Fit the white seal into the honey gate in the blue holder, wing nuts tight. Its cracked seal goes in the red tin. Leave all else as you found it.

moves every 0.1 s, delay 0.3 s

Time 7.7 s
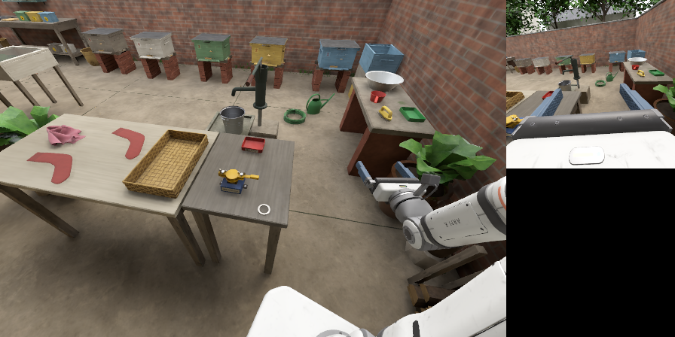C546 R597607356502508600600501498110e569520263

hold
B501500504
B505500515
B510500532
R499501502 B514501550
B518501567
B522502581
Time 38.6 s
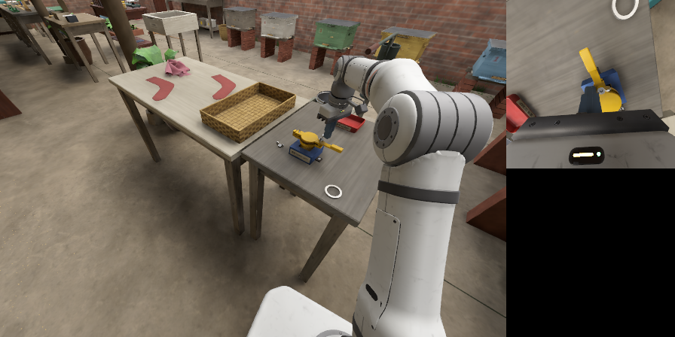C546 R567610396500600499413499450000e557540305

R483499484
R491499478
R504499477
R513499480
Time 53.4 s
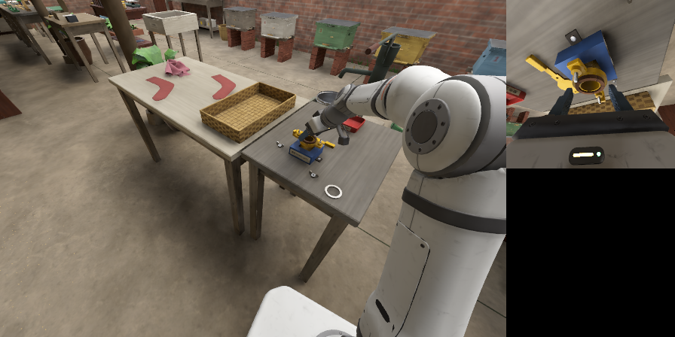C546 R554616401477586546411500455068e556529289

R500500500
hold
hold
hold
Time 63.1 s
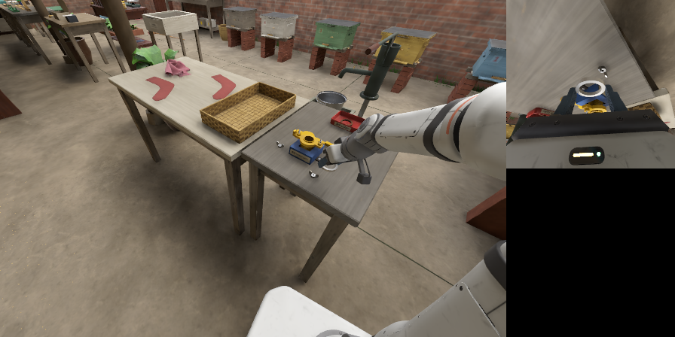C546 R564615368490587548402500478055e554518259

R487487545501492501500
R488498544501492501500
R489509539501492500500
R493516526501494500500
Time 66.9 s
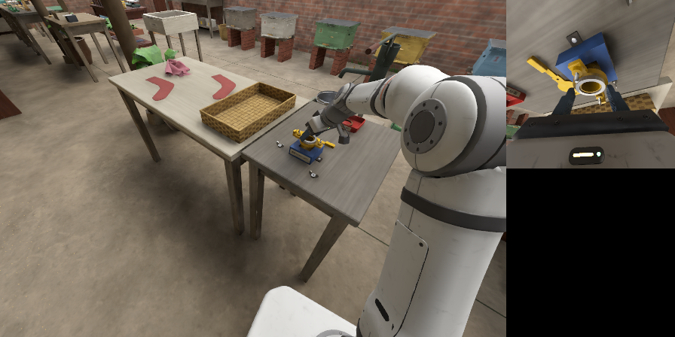C546 R554614401478587544411500455065e556529289

R539498517500488500468
R542510518500487500500
R539519517500487500500
R531528514500488500500
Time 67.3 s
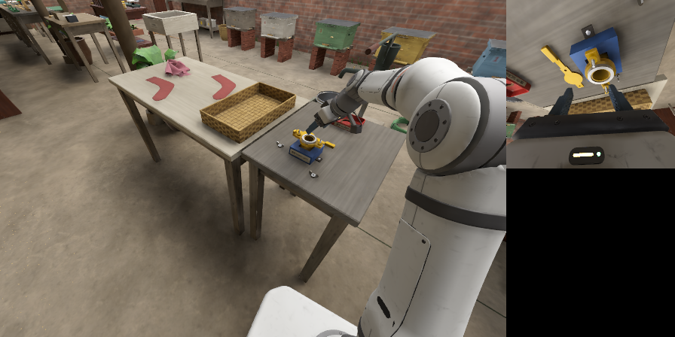C546 R564607405473587542416500445068e562533295

R523534510501489500500
R512532505501491500500
R505525502500494500500
R501514500500497500500
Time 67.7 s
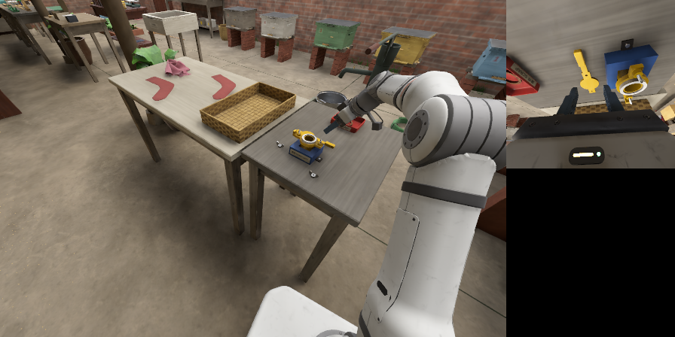C546 R578615411466587536427500432044e570542304

hold
hold
hold
R499510500500500500494
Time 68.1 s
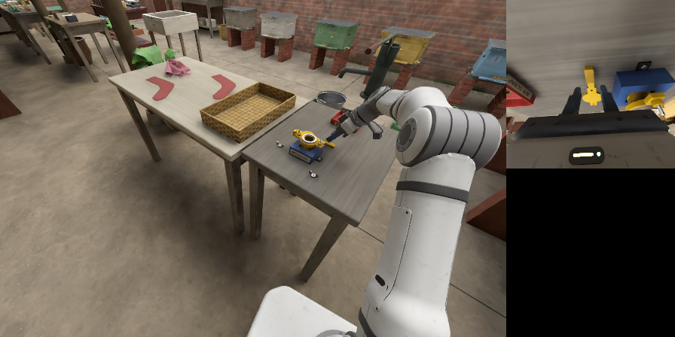C546 R581626413462586533434500425036e574548309

R499518500
R500518500
R500512500
R500507500
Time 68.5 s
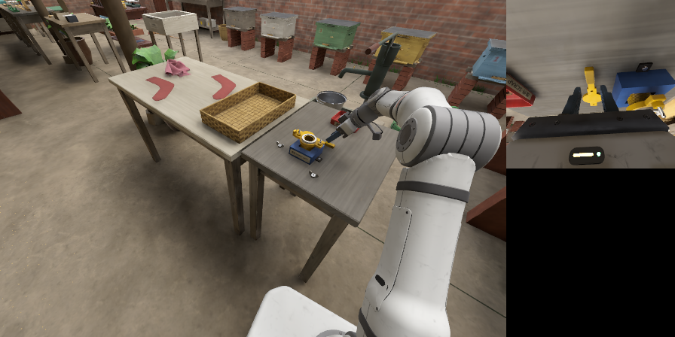C546 R581628413462586533434500425030e574549310

R500504500
hold
R500500500
R500500500500500500470
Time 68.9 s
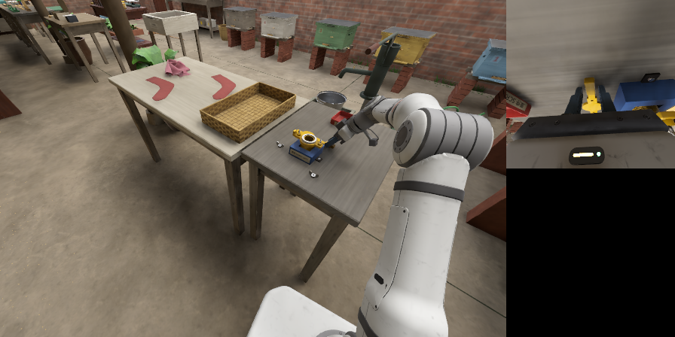C546 R581633413462586533434500425030e574550311

hold
hold
hold
hold
hold
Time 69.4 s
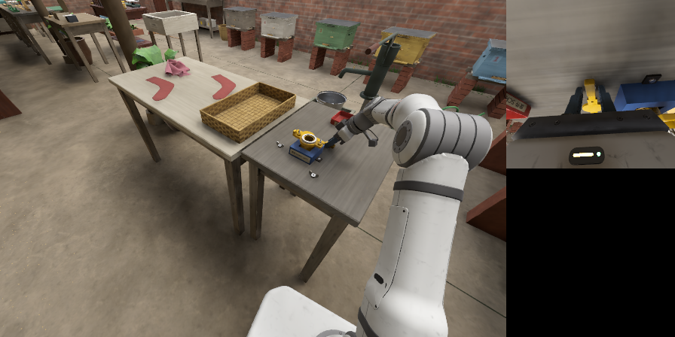C546 R581634413462586533434500425027e574550311

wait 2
R500493500
R500485499
R499474497
R498465494
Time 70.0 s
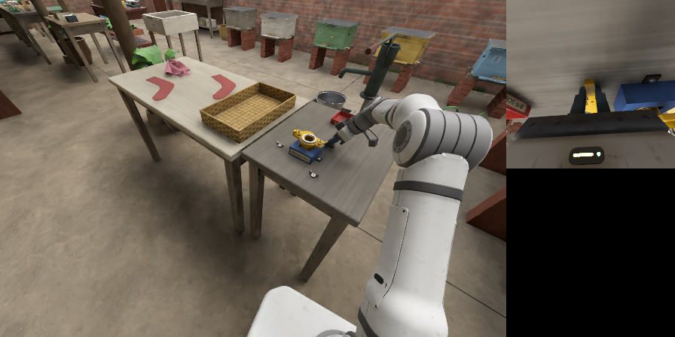C546 R581633413462586533434500425017e574550311

R497458486
R494455477
R491458467
R490466460
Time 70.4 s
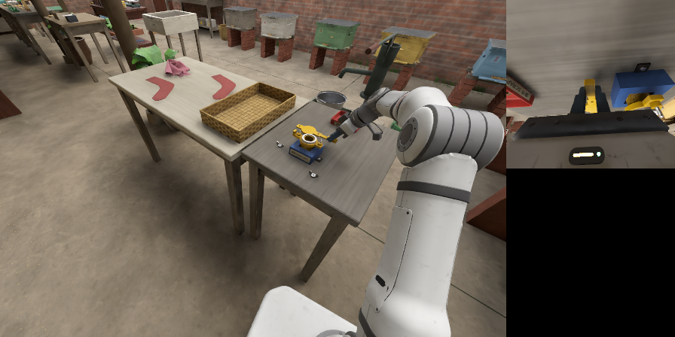C546 R581624412462586533434500425017e573546308

R489479455
R488492455
R491506467
R495514481
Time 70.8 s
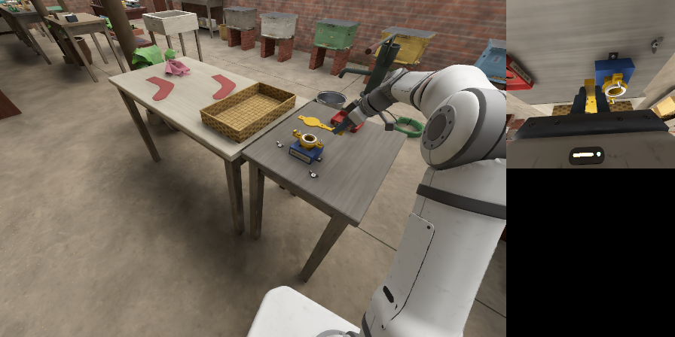C546 R577605396462586534434501425017e568531289

R498512492
hold
hold
hold
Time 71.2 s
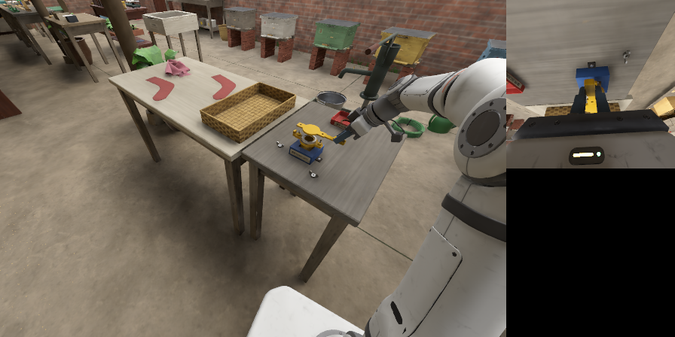C546 R574607384462586533434500425017e565526282

hold
R500500500
hold
R500501500
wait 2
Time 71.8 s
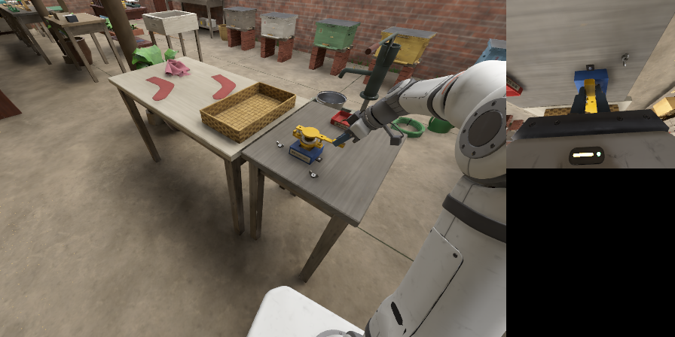C546 R573608384462586533434500425017e565526282

hold
R500502500
R500503500
R500503500
R500502500
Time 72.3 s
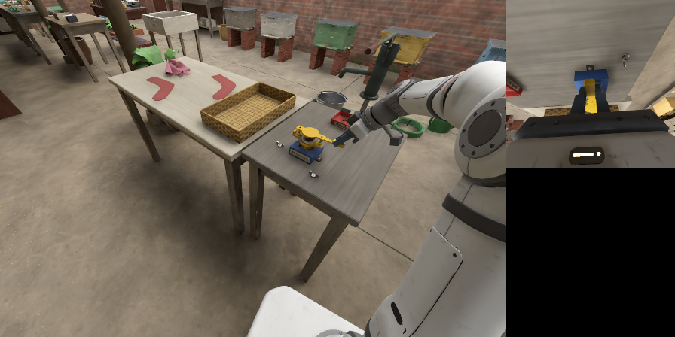C546 R574609384462586533434500425017e565526282

R500502500
R500501501
hold
R499500501
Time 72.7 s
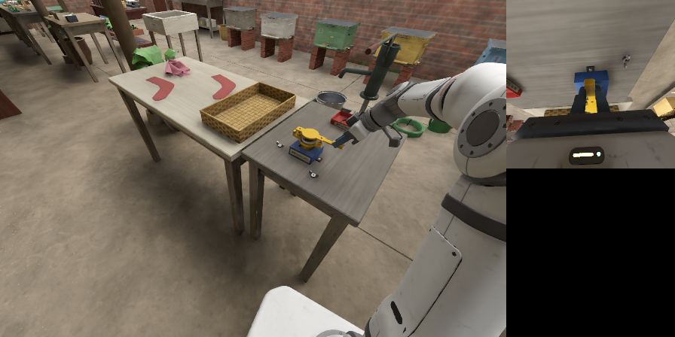C546 R574610384462586533434500425017e565527282

R499501500
R499501499
R499502500
R500503501
R500506501
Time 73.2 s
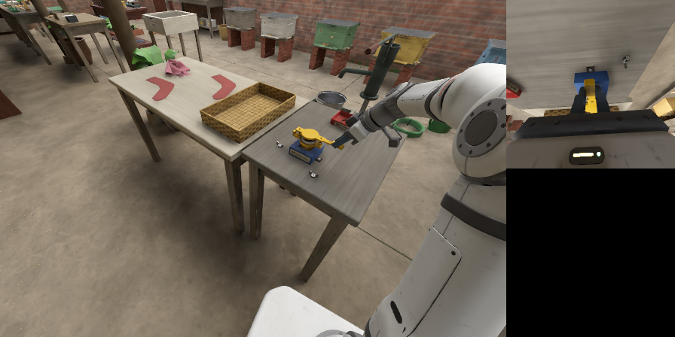C546 R573610384462586533434500425017e565527283

R500507500
R499506500
R500505500
hold
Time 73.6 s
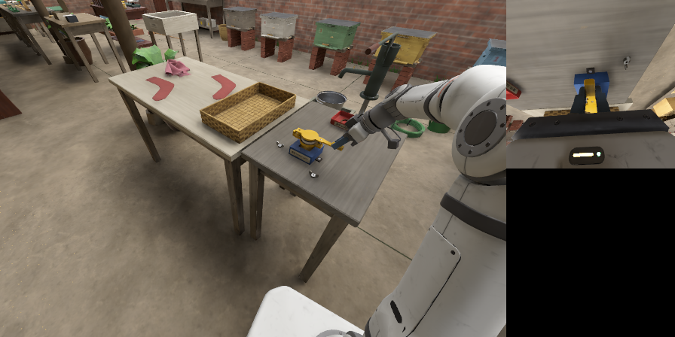C546 R573612384462586533434500425017e566527283

hold
hold
R499501500500500500517
hold
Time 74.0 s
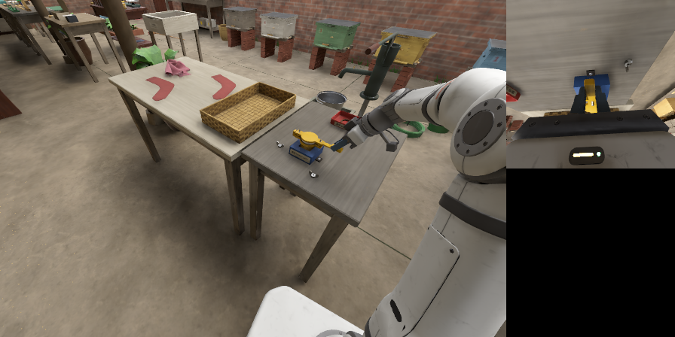C546 R574614384462586533434500425017e566527284

hold
R500500500
hold
hold
R500496500
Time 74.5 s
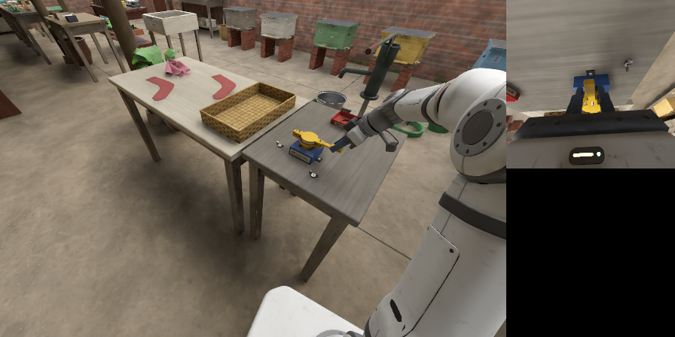C546 R573614384462586533434500425034e566527284

R500488500
R498481498498500498500
R495478494495500494500
R488485488492500491500
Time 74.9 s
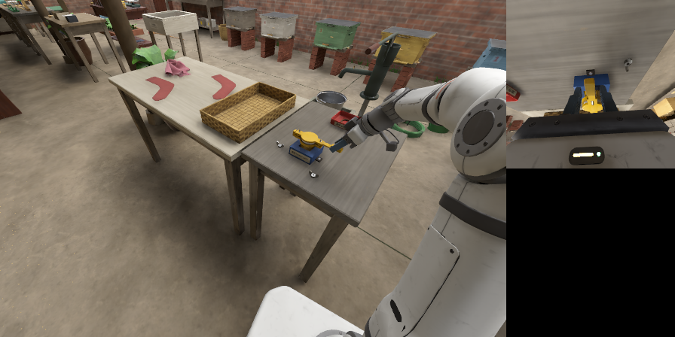C546 R573612384462586533434500425034e566527283

R480500482491501489500
R476514479490500487486
R476521479489500487500
R479525481489500488500
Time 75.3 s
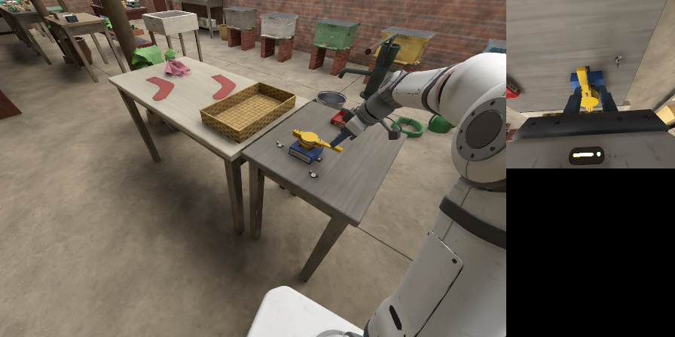C546 R568607379473593524434500425034e560524279

R481527482489500488500
R484526485490500489500
R489522489492500491500
R494515493495500494500
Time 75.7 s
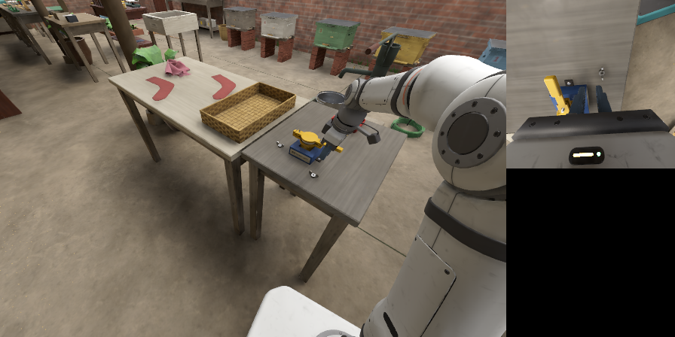C546 R559617371491599509434500425020e554524280

R497506497
R499501499499500500500
hold
hold
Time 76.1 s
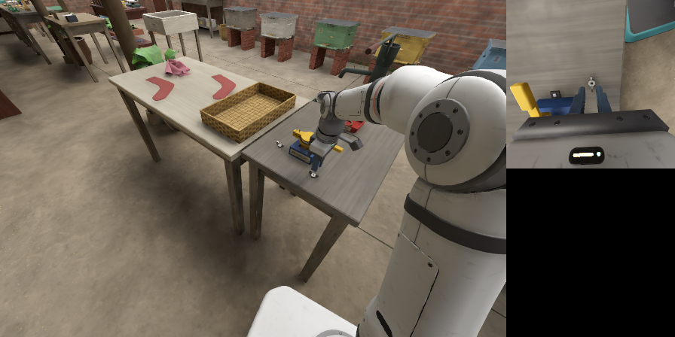C546 R556624367500600501434501425020e552525283

R500510500500500500495
R500519499
R500519499
R500512499
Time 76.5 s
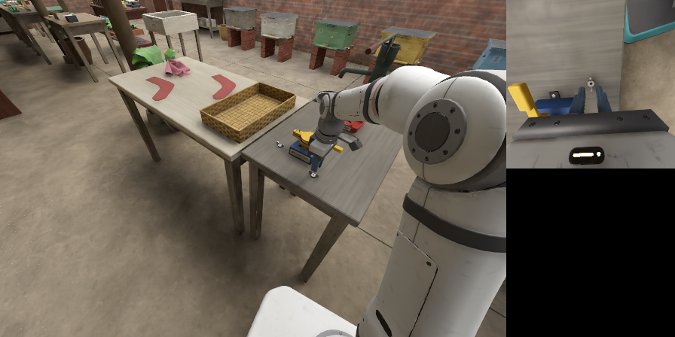C546 R556625367500600500434500425020e552526284

R500507500
R500505500
hold
hold
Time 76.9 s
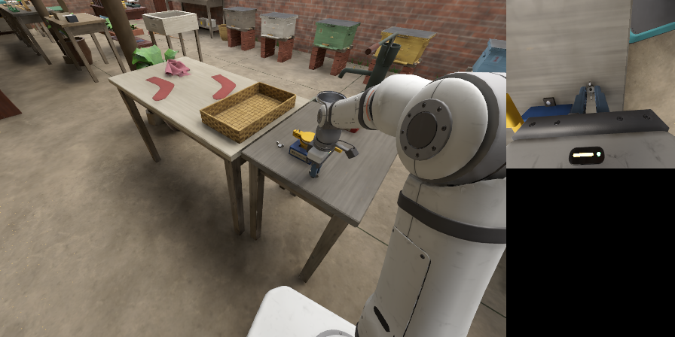C546 R556631367500600500434500425015e552527286

R500500500500500500485
hold
hold
hold
hold
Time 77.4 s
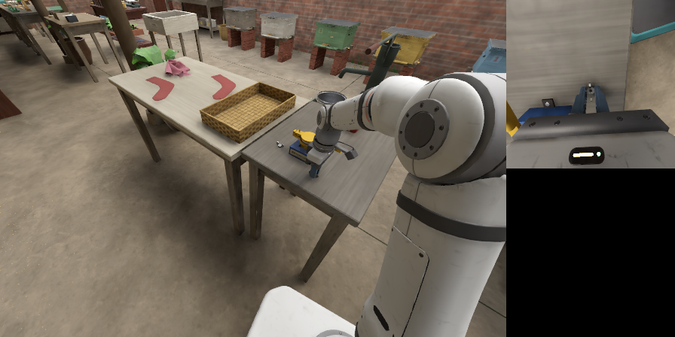C546 R556632367500600500434500425010e552527286

hold
R500493500
R500485501
R502475506500504500500
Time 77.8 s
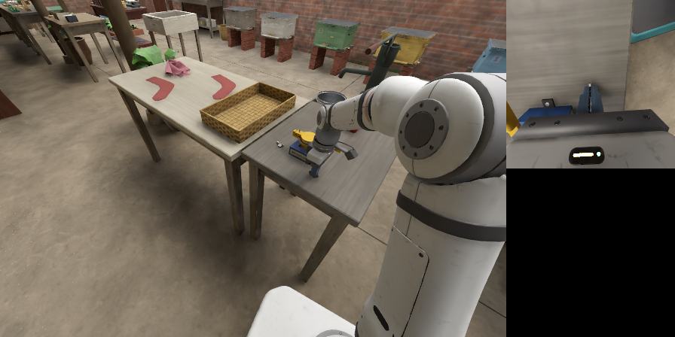C546 R556632367500600500434500425003e552527286

R504468513500508500500
R508463524500511500500
R511461533500512500500
R513465540500513500500
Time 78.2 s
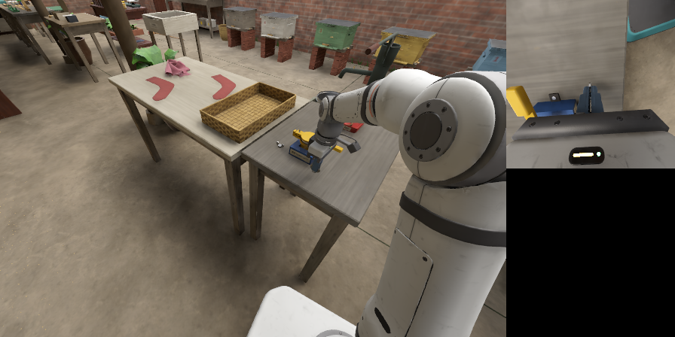C546 R556625369500600500431500427003e552526285

R513472541500513500500
R511486534500510500500
R508498524500507500500
R504502512501504500500
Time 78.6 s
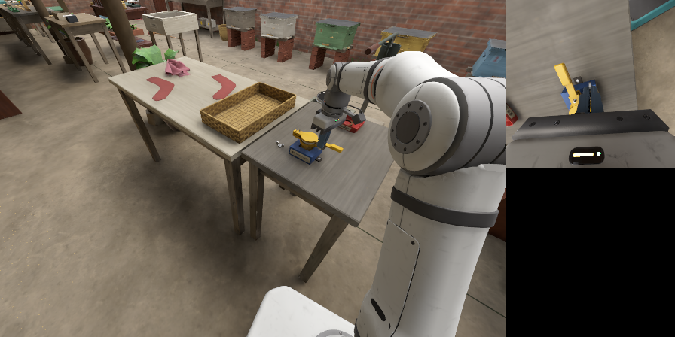C546 R562608386500600500418500443003e554532295

hold
R500500500
hold
hold
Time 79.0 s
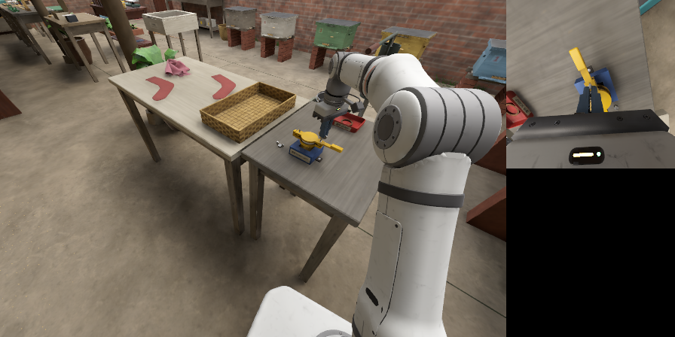C546 R564607392500600500414500449003e555536300

hold
R500501499
R499503499
R499504499
R500505500
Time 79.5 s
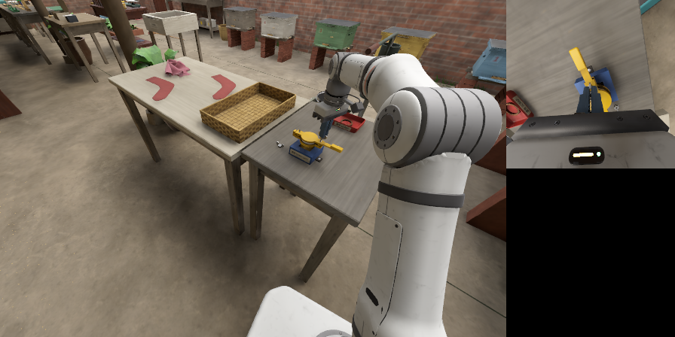C546 R564608392500600500414500449003e555536300

R500505500
R500505500500504501500
R500503499500523501500
R500501499500540500500
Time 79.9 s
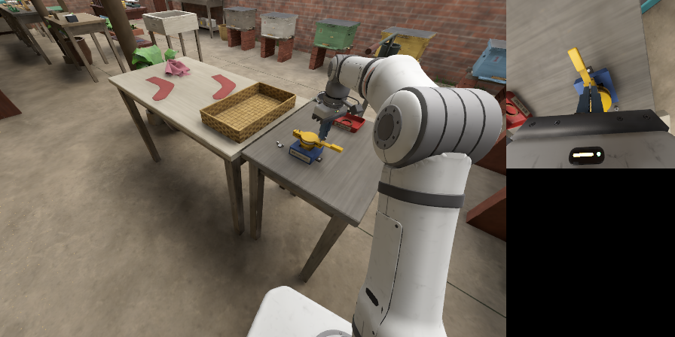C546 R564610392500600500414500449003e555536300

R500501499500531500500
R501501499500513500500
hold
hold
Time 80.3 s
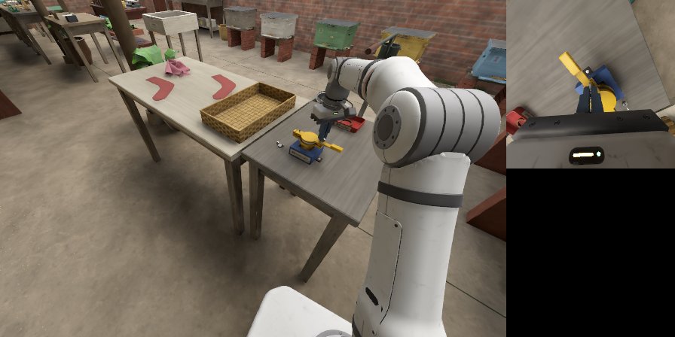C546 R564610392500600500402500483003e555536300

R500500499500500500511
R500498500
R500496500
R500493499
R501490499
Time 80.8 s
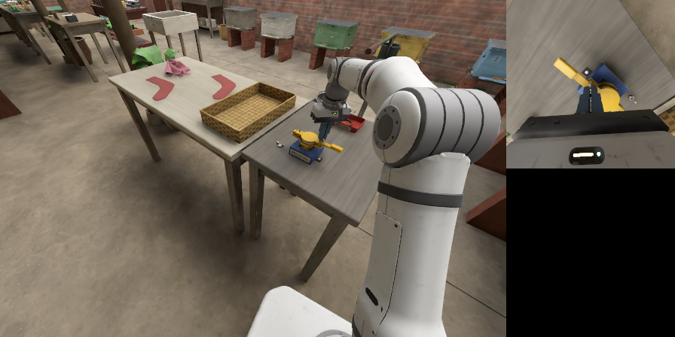C546 R564610392500600500401500488003e555536300

R504489499
R512493500
R519500499500500500487
R514507499
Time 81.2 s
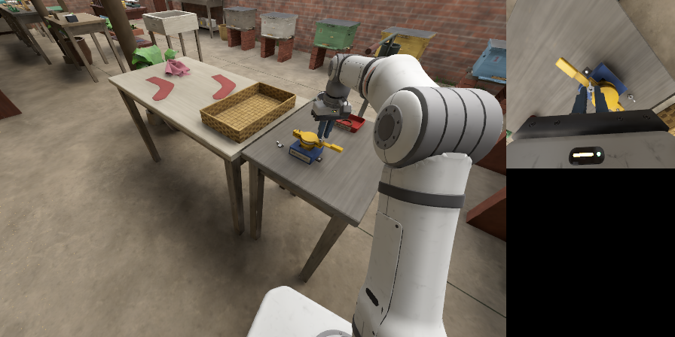C546 R564607392500600500401500488014e555536300

R504511498
R496509493500498500500
R492504486500497500500
R485500486500496500500
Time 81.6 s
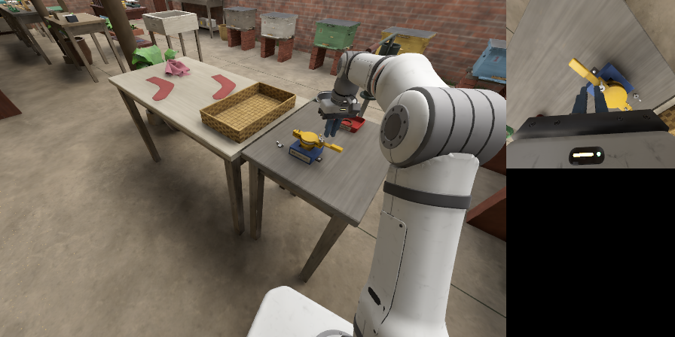C546 R569608391499600500401499488004e557536300

R479500492500495500500
R477500502499495500500
R480500511500495500500
R489500519500496500500
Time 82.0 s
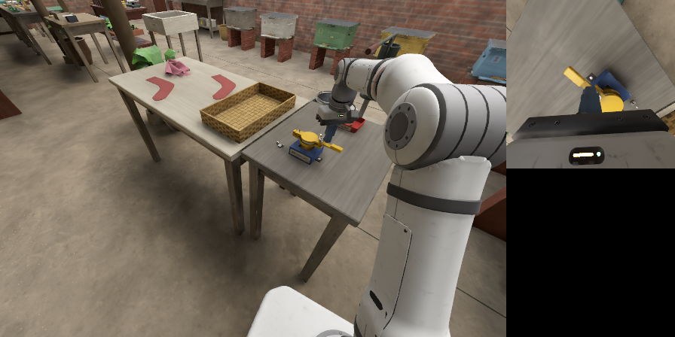C546 R565610387500600500401500483000e555533296

R497500523500496500500
R508500522500495500500
R517501515500495500500
R523500505501496500500
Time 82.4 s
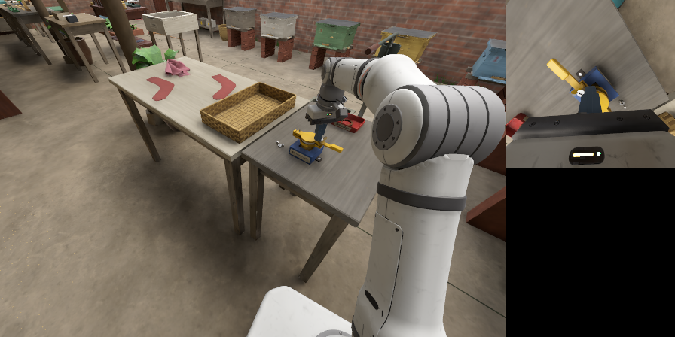C546 R558610392500600499403500477000e553537302

R524500496501496500500
R518500485501495500500
R510500478500495500500
R500499476499495499500
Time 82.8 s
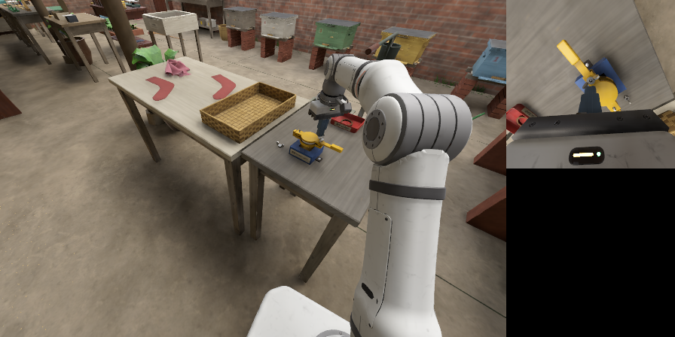C546 R564610397500600499404500471000e556540305

R489499480500495500500
R479500489500496500500
R477500496499496500500
R478500508499495500500
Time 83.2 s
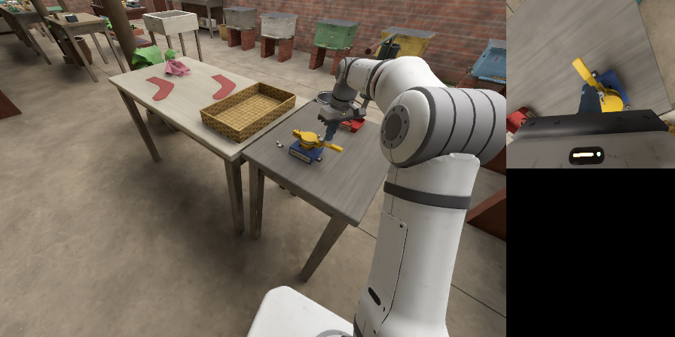C546 R568610389500600500407500463000e556534297

R484500517500495500500
R494500522500495500500
R505500523500496500500
R516501517500496500500
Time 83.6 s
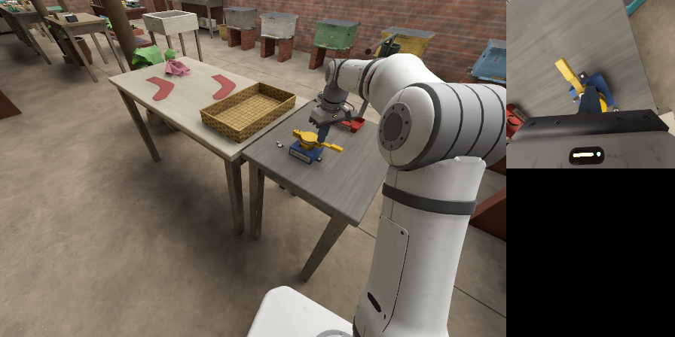C546 R559610389500600499410500457000e553535299

R522501509501495500500
R523500498501495500500
R520500488500496500500
R512499480500496500500
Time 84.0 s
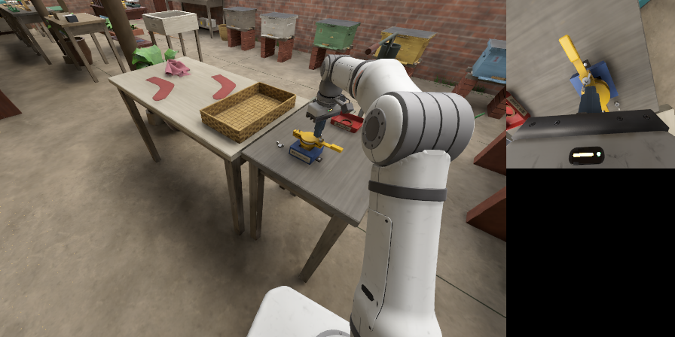C546 R562610397500600499413500451000e555540305

R504500477500495500500
R491499479500495500500
R482500485500495500500
R477499494499495500500
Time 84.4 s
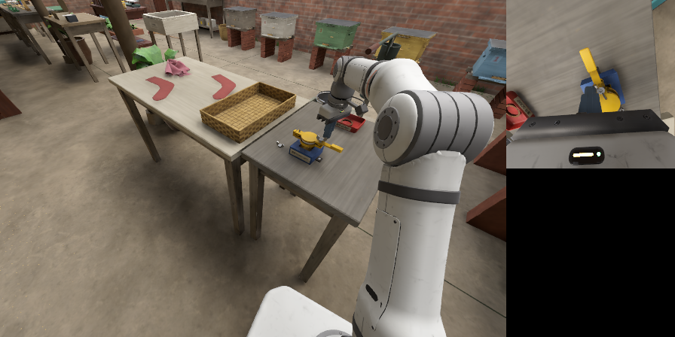C546 R569611393499600500416499446000e557537301

R477499504499496500500
R483500515500496500500
R490501521500495500500
R501501523500495500500
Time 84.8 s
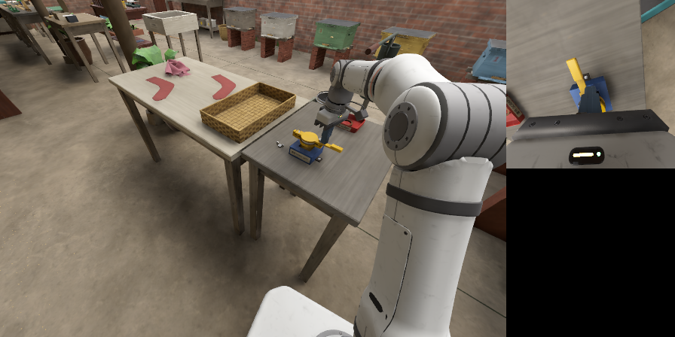C546 R563610387500600500420500440000e555533296

R512501520500496500500
R520500511501496500500
R524500503501495500500
R521500491500495500500
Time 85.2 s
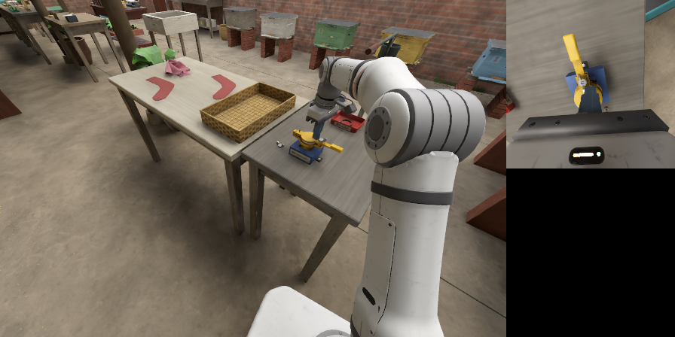C546 R559611394500600499424499435000e553538303

R516500482500495500500
R506499477500495500500
R495499477500496500500
R484500483500496500500
